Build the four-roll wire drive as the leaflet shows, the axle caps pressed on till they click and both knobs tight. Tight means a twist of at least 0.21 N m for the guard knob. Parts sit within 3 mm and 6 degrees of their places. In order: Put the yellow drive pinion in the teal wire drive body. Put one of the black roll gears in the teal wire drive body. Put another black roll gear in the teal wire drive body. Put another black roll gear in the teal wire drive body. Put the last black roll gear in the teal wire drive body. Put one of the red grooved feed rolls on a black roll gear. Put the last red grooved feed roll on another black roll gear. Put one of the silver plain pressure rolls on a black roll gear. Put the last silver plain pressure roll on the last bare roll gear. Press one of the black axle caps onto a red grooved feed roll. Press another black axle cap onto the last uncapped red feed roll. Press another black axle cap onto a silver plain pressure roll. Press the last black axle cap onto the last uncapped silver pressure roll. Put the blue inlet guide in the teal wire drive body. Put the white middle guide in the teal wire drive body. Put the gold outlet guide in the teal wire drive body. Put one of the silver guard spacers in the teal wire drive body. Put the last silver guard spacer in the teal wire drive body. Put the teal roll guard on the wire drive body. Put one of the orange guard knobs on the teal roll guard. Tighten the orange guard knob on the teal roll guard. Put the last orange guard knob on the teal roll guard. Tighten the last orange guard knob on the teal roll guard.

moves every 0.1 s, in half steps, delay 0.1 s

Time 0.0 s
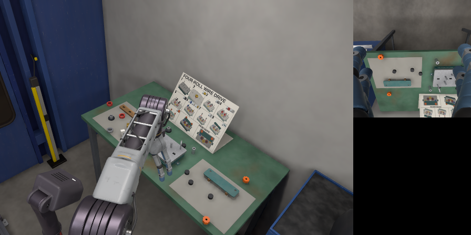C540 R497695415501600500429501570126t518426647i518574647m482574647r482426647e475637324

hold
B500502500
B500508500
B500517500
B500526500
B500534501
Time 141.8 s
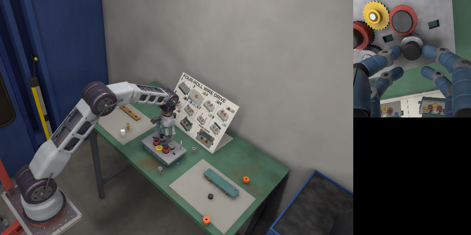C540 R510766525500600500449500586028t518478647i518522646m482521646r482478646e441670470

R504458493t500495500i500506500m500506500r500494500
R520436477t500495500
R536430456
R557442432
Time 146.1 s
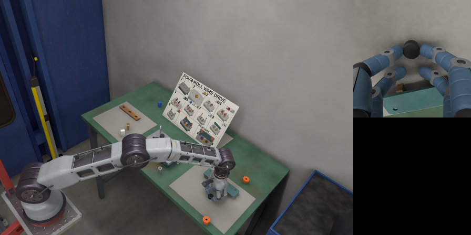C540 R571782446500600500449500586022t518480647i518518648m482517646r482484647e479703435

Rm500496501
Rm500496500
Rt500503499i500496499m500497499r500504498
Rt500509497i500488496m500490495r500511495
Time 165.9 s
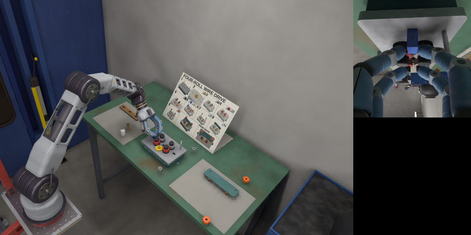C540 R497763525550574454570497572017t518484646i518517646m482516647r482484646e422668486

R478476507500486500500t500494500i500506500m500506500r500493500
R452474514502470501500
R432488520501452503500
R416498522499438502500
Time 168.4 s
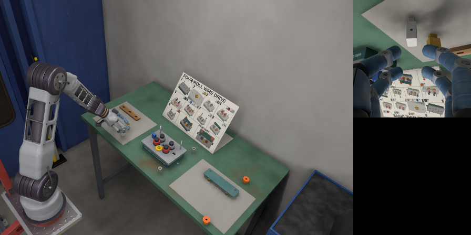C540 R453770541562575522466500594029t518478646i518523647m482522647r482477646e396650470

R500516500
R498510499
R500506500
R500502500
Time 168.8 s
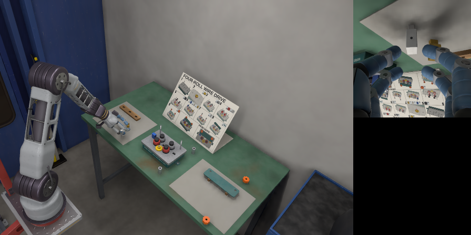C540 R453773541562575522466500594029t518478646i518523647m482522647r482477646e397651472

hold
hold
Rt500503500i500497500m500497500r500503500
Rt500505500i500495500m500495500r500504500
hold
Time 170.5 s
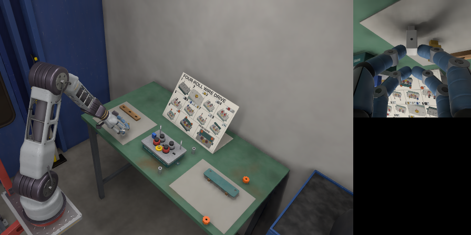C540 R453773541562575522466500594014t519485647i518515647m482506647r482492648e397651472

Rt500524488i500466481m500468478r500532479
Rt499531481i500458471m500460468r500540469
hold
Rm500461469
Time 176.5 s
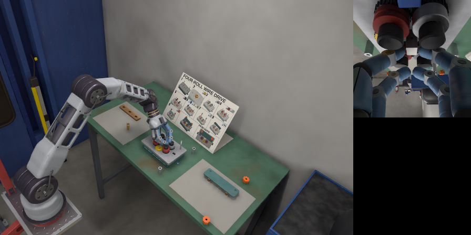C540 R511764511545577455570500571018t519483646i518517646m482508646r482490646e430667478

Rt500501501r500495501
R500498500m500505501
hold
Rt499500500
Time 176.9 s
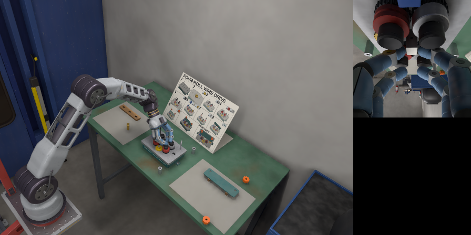C540 R511764511545577455570500571016t519484647i518516647m482515647r482484646e430667478

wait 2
R496482502t500498500i500502500m500502500r500497500
R487462508500504500500t500494500i500506500m500506500r500494500
R465450525502510501500m500506500r500494500
R442454541502518504500
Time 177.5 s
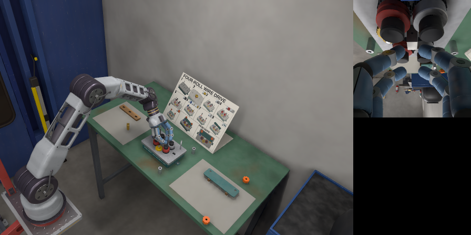C540 R510760511545577454571500570020t518482647i518518647m482518647r482482647e429666478

R419470557506528506500t500498500
R407492566506536506500
R402510569508542505500
R400518568508544505500
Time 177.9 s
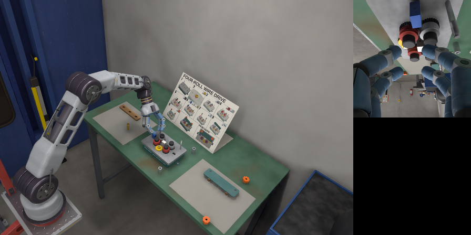C540 R495754522534580450582500557028t518478647i518522647m482522647r482478647e424667483

R401526567508544505500
R401530567509544504500
R404530566509540504500
R408530564508536503500
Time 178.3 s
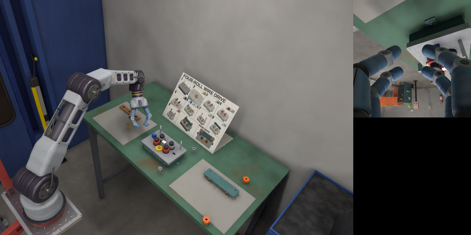C540 R474759536516584448596500529029t518477647i518522647m482522647r482478647e421674492

R425532552506528502500
R444530538504518501500
R466528523503510502500
R481522511502506501500
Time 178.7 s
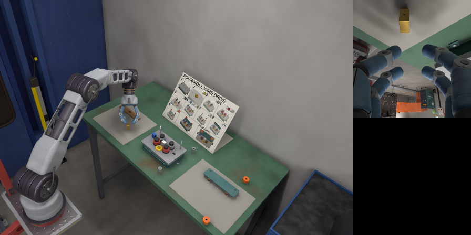C540 R459765547505586449600499510029t518477647i518522647m482522647r482478647e417679499

R493514503
hold
hold
hold
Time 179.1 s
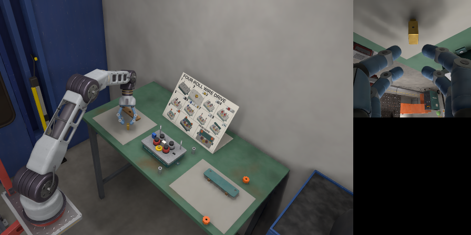C540 R456768549504586450600500507029t518477647i518522647m482522647r482478647e417680500

R503508502
R506516502
R506522502
R503520499502502501500
R500518500
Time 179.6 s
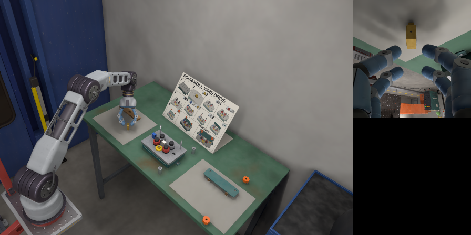C540 R457770549504586450600500507029t518477647i518522647m482522647r482478647e418682501

R500514500500500500500
hold
hold
hold
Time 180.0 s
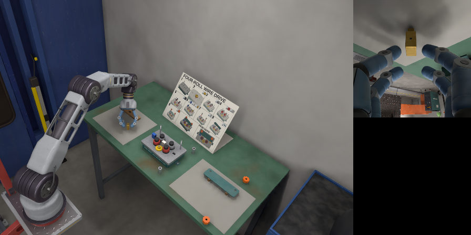C540 R457774549503587450600500507029t518477647i518522647m482522647r482478647e418683502

R500500500
Rt500502500i500497500m500498500r500502500
Rt500505500i500494500m500495500r500505500
Rt500505500m500495500r500505500
Rt500505500i500494499m500495500r500505500
Rt500505500i500493499m500495500r500505500
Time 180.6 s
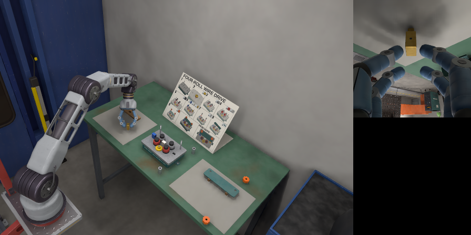C540 R457773549503587450600500507021t518481647i518518647m482519647r482481647e418683502

Rt500505500m500495500r500505500
Rt500505500i500495500m500495500r500505500
Rt500500499i500501500m500495500r500505500
Rm500495500r500505500
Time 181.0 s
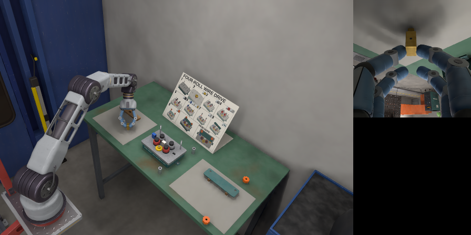C540 R457773549503587450600500507012t518485647i518514647m482514647r482487647e418683502

Ri500500499m500495500r500505500
Rm500494500r500505500
Rm500497499
Rt500511496i500482493m500484492r500516492
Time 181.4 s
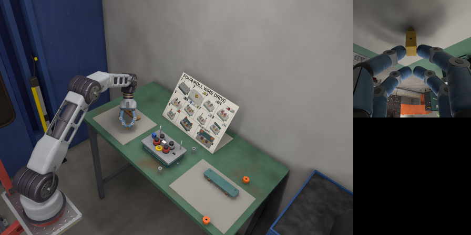C540 R457773549503587450600500507014t518484646i518514647m482508647r482492647e418683502

Rt500523489i500467482m500470480r500531480
Rt500530482i500458471m500461469r500539468
Ri500460472r500538470
Rt500530483i500460472r500538470
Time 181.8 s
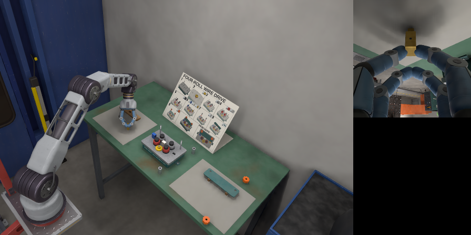C540 R457774549503587450600500507009t518487646i518511646m482505645r482495645e418683502

Rm500462471
hold
R500496500
R501482498
R508464496500498500500
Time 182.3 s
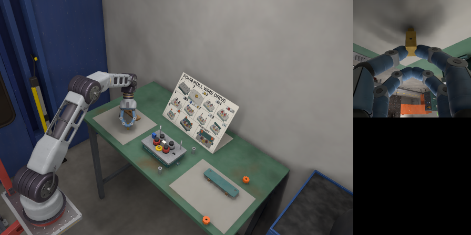C540 R457773549503587450600500507008t518487645i518511646m482505645r482496645e418683502

R529452481500494500500
R554448461500488500500
R573448443500482500500
R584452438500478500500
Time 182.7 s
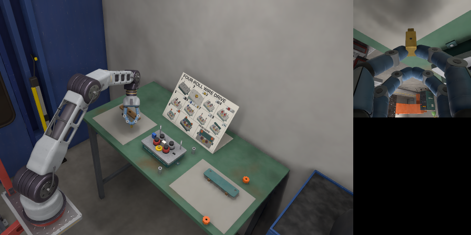C540 R464763544506587450599500512008t518487645i518511646m482505645r482496645e419678497

R589456434500474500500
R590458432500470500500
R590458432501468498500
R590460432501468498500
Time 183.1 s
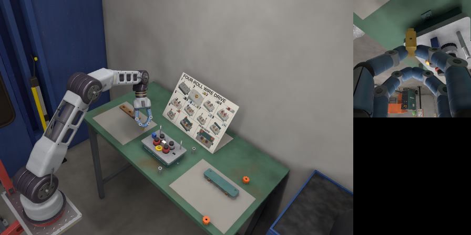C540 R483754530515587453595501531008t518487645i518511646m482505645r482496645e423670487

R590460432501468498500
R591464431500468500500
R594470430500468500500
R594480430501470498500
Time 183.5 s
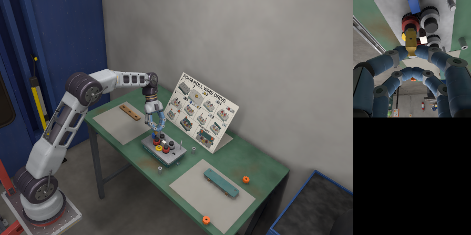C540 R501747515525587458585500552008t518487645i518511646m482505645r482496645e426663476

R594496430501472498500
R590514432501474498500
R572544445500480500500
R551560462498486499500
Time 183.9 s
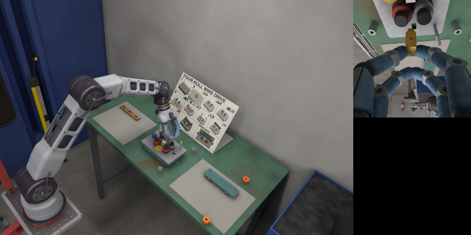C540 R520747501533587464574500567008t518487645i518511646m482505645r482496645e431661467

R526560482
R510544492501498498500
R501532498
R500522500
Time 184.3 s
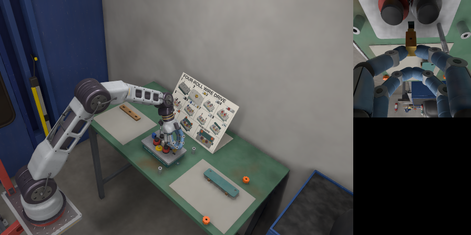C540 R525759497535587465571500571008t518487645i518511646m482505645r482496645e436663466

R500510500
R500504500500498500500
R500500500
hold
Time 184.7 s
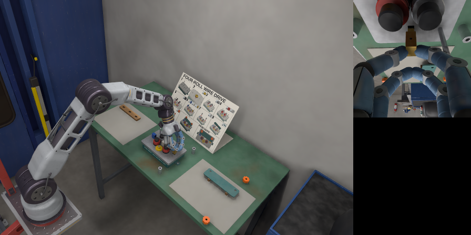C540 R526761497535587465570500571008t518487645i518511646m482505645r482496645e437664466

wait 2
R499502502
R498504503
R499508502501502498500
R501508498
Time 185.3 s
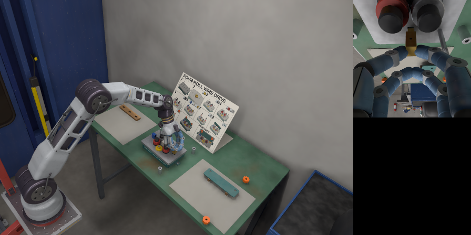C540 R525761497535587466570500571008t518487645i518511646m482505645r482496645e437664467

R501508498500500500500
R500508500
R500508500
R500508500
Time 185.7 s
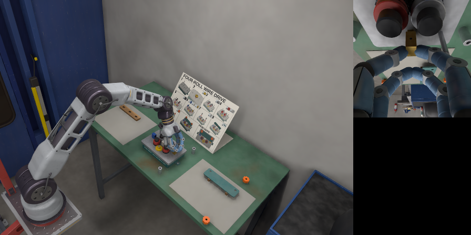C540 R525763497536587466570499571008t518487645i518511646m482505645r482496645e437665467

R500508500
R500508500
R500506500
hold
